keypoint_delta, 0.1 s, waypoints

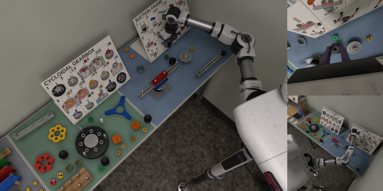R 157 1093 892, 0 100 1, 81 -1 58, 29. Base. Camera 1227, 1 89 45, 100 -1 0

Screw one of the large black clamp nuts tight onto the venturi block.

R460450431528500510472500486
